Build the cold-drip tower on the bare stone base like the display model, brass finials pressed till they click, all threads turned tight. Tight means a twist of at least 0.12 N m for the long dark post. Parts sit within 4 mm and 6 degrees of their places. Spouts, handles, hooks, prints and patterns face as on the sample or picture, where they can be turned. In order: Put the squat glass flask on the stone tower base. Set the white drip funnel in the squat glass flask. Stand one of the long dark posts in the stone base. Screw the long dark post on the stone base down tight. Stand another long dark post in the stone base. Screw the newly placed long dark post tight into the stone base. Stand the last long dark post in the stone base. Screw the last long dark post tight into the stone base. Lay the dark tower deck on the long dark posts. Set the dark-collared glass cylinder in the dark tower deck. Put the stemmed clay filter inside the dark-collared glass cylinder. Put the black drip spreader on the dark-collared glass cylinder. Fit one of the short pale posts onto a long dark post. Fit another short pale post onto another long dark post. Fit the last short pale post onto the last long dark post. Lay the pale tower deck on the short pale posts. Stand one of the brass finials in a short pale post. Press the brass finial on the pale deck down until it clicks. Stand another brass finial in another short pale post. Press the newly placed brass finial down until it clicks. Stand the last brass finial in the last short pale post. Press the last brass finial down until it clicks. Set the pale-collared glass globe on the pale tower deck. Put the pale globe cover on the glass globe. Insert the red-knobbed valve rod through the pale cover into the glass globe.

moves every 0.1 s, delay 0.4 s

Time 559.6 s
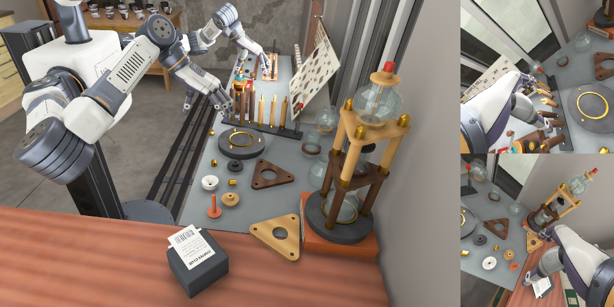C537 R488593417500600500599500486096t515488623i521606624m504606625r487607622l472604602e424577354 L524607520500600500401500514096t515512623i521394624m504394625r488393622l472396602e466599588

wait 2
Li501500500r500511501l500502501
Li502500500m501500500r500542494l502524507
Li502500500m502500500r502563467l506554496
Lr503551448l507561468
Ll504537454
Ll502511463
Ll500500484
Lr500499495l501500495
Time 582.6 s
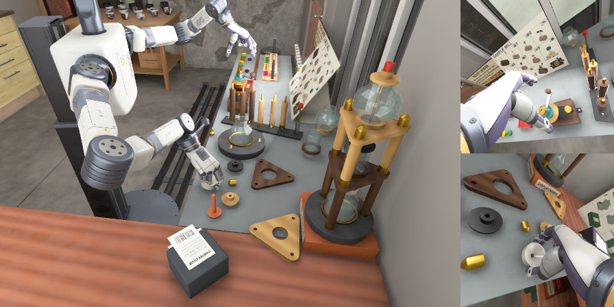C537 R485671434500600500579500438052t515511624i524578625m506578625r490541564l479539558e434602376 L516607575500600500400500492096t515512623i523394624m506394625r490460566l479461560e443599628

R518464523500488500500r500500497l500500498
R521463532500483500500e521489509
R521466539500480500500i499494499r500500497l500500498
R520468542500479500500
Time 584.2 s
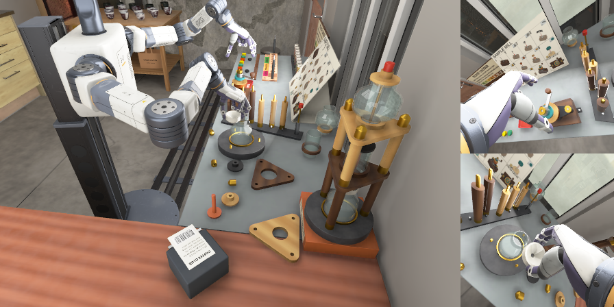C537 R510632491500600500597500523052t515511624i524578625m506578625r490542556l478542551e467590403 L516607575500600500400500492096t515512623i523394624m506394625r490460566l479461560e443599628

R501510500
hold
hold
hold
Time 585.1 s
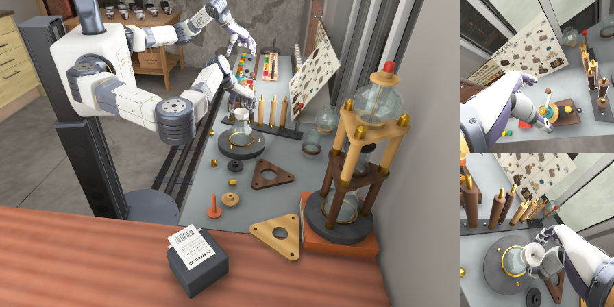C537 R515637496500600500593500537052t515511624i524578625m506578625r490543556l478542551e469593406 L516607575500600500400500492096t515512623i523394624m506394625r490460566l479461560e443599628

R500506500
R500506500
R501505499501499499500
R501504500
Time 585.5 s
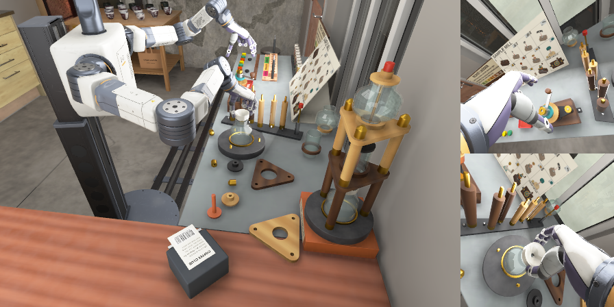C537 R515639496500600500593500537052t515511624i524578625m506578625r490543556l478542551e469595407 L516607575500600500400500492096t515512623i523394624m506394625r490460566l479461560e443599628

R501503500
R500502500
hold
hold
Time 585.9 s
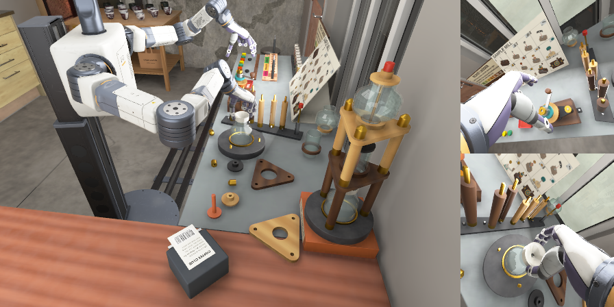C537 R516641496501600501593499537052t515511624i524578625m506578625r490543556l478542551e469596406 L516607575500600500400500492096t515512623i523394624m506394625r490460566l479461560e443599628

L499499493499500498500t500495501i500508501m500505500
Rt499509499i500496499m500495499 L499499485498499495500
Rt500503500i500499500m500498500 L498500471497499490500t500496501i501507501m500505500
Rt500499500i500501500m500501500 L498503459495499487500t500493500i501505500m500505500
Rt501497500i500503500m500503500 L496507450495499486500i500505500m500505500
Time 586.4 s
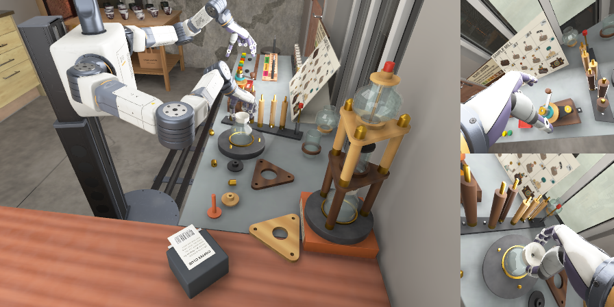C537 R516642496501600501593499537052t515511624i524578625m506578625r490543556l478542551e469596406 L516607575500600500400500492096t515512623i523395624m506394625r490460566l479461560e443599628

Rt500495500i500505500m500505500 L494511448495499486500t500495500i500504500m500505500
Rt500491500i500511500m500511500r500500503l501498503 L490517448495499485500t500494500i500504500m500505500
Rt500496500i500509500m500508500r500499504l500499503 L486522450495498485500t500494500i500505500m500505500
Ri500505500r500498507l501498506 L481527454495498486500t500494500m500505500e508526481
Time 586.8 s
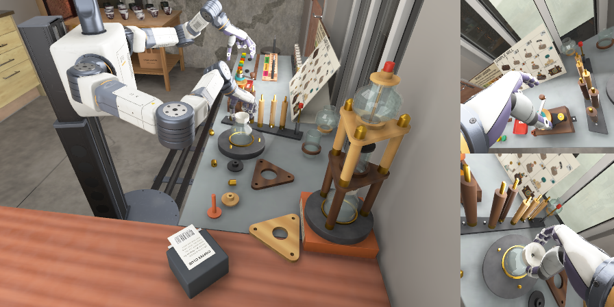C537 R516642496501600501593499537055t515509624i524579625m506580625r490543556l478542551e469596406 L515607559517598494402516490083t515502624i524406626m506402625r490460566l479461560e447603624

R500499500r500499504l500499504 L478531458496499486500t500494500i500504500m500505500e505528481
R500493500t500501500r500500504e501494500 L476535462496499486500t500495500i500505500m500505500e501531481
R500486500500499500500r500500502l500500502e501490501 L474537465496499485500t500495500m500505500
R500474501500493500500r500500502e500484499 L473539468496499486500t500495500i500505500m501505500
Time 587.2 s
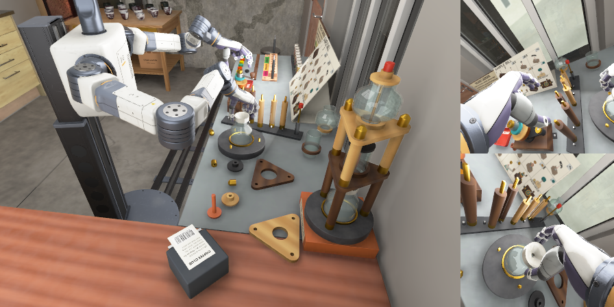C537 R516642496501600501593499537071t515503624i524589625m506589625r490542559l478541553e468596406 L511614541534593489407533486073t515497624i524411625m506407625r490460566l479461560e451613616

R500465503500486500500t500507500i500494500m500494500r500499502l501499503 L472541470497499487500t500495500i500505500m501505500
R501459510500477500500t500513500i500488500m500488500 L475542471498499492500t500496500i500505500m500505500
R501459519500470500500t500513500i500488500m500488500 L478544471t500496500i500505500m500505500
R502464530500466500500t500501500i499500500m500499500 L485544471t500496500i500505500m500505500e495526474
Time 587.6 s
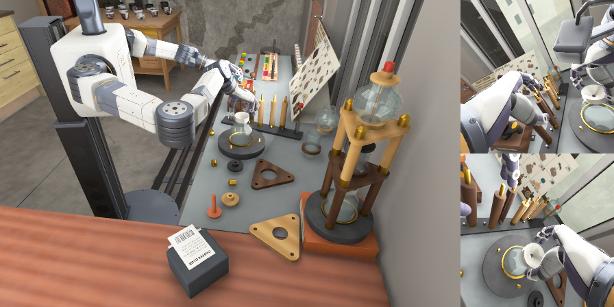C537 R516638496500600501592499539070t515504624i524589625m506589625r490541564l478540558e469593406 L502628526552584484415550483061t515491624i524416625m506414625r490460566l479461560e450626608

R502470539500466500500t500505500i499498500m500498500r500500499l500501499 L492543470500500500500t500496500i500505500m500505500e497521473
R503479547500466500500t500502500i500495500m500496500r500500501 L503536470t500496500i500505500m500505500e500516473
R503487551500466500500t500504500i500495500 L510529472t500496500i500505500m500505500e501512474
R503496552500466500500t500501500i500499500m500499500r500500501 L512521479t500496500i500505500m500505500e502507481
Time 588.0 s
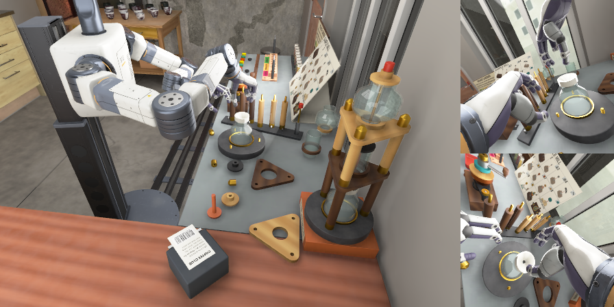C537 R516622501500600500574500567047t515516624i524578625m506578626r490540566l479539560e471587409 L493645514560578483420557480050t515486624i524422626m506420625r490460566l479461560e447639598

R502503549500466500500t500506499i500498499m500498499r500500499 L510517486t500496500i500505500m500505500e501504488
R502511539500467499500t500502500i500499500m500499500r500500499l500500501 L506513494t500496500i500506500m500505500
R501516528500470499500t500503500i500497500m500497500l500499500 L502512498t500496500i500506500m500505500
R501517514501479499500t500498500i500500501m500500501l500500501 L500510500t500496500i500506500m500505500
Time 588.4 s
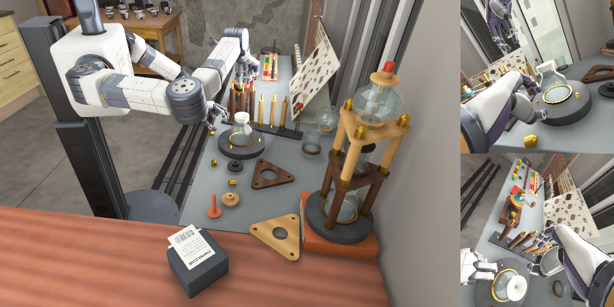C537 R517615523499600500530500595042t515518624i524575626m506575625r490540566l479539559e479586427 L494659501560578483420557480037t515480624i524429626m506427625r490460566l479461560e447645588

R500513505 L500508500t500496500i500506500m500505500
R501507499500497500500i500501500m500501500r500500501 L501508501t499497500i500506500m500505500
R501503499 L502508501t499498501i500505500m500505500
R502502500500500500500 L503507501t499499501m500505500
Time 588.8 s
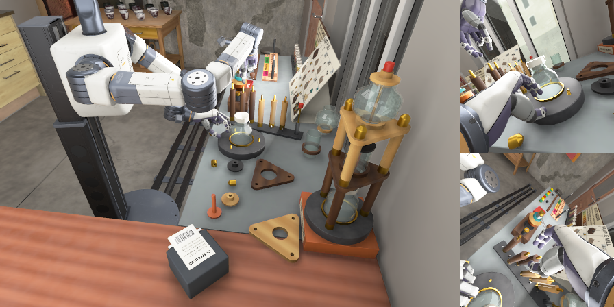C537 R518619535500600500493500600037t515521624i524573625m506573625r490540566l478539559e482590444 L496664500560578483420557480027t515476624i524436626m506432625r490460566l479461560e446646586

Lt499499501m500505500
Lt499499501m500504500
Lt499499501
R501500500 Lt499499501
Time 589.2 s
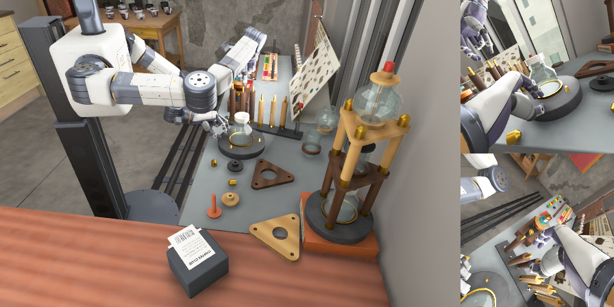C537 R517621535500600500488500599040t515519624i524574626m506574626r490540566l478539560e482592444 L495665499560578482420557480012t516467623i524443626m506439625r490460566l479461560e446647586

Lt499500500i500502499m500502499
L501503502t499492498i499506498m500506498r500500497l500499498
L501504501t498501501i500500499m500501500r500500499l501500500
L501503501i500498501m500498501
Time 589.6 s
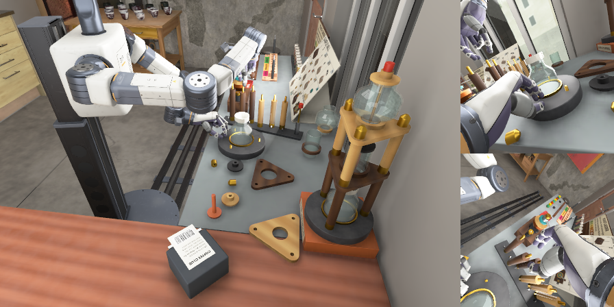C537 R518622535500600500488500599040t515519624i524574626m506574626r490540566l478539560e482592444 L495666499560578483420557480005t517463624i524443626m506443625r490460566l479461560e446647586

Lt498505502r500500501l500500501
Lt499506502
Lt498507502
Lt498508502
